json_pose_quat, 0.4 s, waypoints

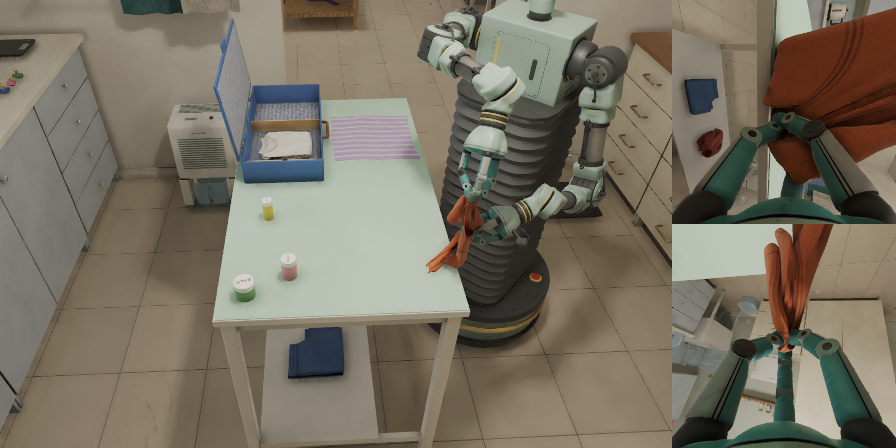R 652 187 1108, 56 17 -81, -12 99 12, 1, tips 0 -5 147, 7 7 147, -8 6 149. L 544 145 869, 82 -49 -30, 48 29 83, 16, tips 0 -8 143, -16 -7 139, -12 20 144. Base. Camera 1562 593 1855, -56 -50 -66, -66 75 -1
{"right": {"position": [0.652, 0.187, 1.108], "rotation": [0.300, -0.038, 0.950, 0.078], "gripper": 0.001, "thumb": [0.000, -0.005, 0.147], "index": [0.007, 0.007, 0.147], "middle": [-0.008, 0.006, 0.149]}, "left": {"position": [0.544, 0.145, 0.869], "rotation": [0.570, 0.575, 0.566, 0.151], "gripper": 0.016, "thumb": [0.000, -0.008, 0.143], "index": [-0.016, -0.007, 0.139], "middle": [-0.012, 0.020, 0.144]}, "base": [0.000, 0.000, 0.000]}

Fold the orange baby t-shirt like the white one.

{"right": {"position": [0.646, 0.188, 1.114], "rotation": [0.305, -0.037, 0.948, 0.079], "gripper": 0.049, "thumb": [0.000, 0.027, 0.123], "index": [-0.030, -0.016, 0.110], "middle": [0.031, -0.018, 0.109]}, "left": {"position": [0.524, 0.145, 0.870], "rotation": [0.576, 0.576, 0.561, 0.146], "gripper": 0.054, "thumb": [0.000, -0.028, 0.125], "index": [-0.031, 0.018, 0.114], "middle": [0.035, 0.020, 0.107]}}
